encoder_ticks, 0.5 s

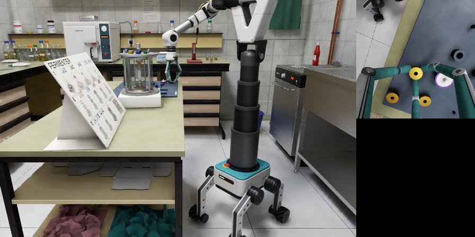R joints 93 131 -125 111 -105 61 -149, 98 -561 841, 0 1 -100, 69 -72 0, 22, tips 0 -16 198, 15 9 199, -15 9 198. Torso joints 455. Base. Camera 1223 870 1157, -61 -74 -30, -77 64 0
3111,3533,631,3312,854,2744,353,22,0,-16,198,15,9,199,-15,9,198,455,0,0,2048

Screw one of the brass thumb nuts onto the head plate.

3101,3520,660,3341,858,2767,363,7,0,-1,193,-7,-2,191,5,-3,190,456,0,0,2048
